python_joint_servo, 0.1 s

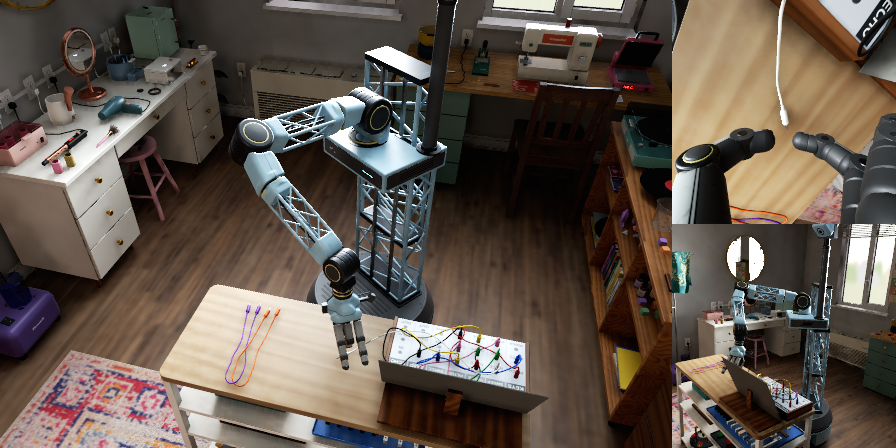R joints -1 80 62 104 87 -54 -143, 533 482 78, 6 13 -99, 37 92 14, 20, tips 0 -23 158, 30 121 160, 0 20 160, -30 125 156. Torso joints 613. Base. Camera 1189 1318 1410, -46 -62 -63, -80 60 0
arm.servo_j([-0.009, 1.404, 1.081, 1.817, 1.526, -0.944, -2.501])
arm.gripper.move(0.020)
arm.move_thumb(0.000, -0.023, 0.158)
arm.move_index(0.030, 0.121, 0.160)
arm.move_middle(0.000, 0.020, 0.160)
arm.move_ring(-0.030, 0.125, 0.156)
torso.move(0.613)
base.move(0.000, 0.000, 0.000)

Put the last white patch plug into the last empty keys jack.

arm.servo_j([-0.019, 1.422, 1.066, 1.799, 1.515, -0.932, -2.521])
arm.move_index(0.030, 0.126, 0.156)
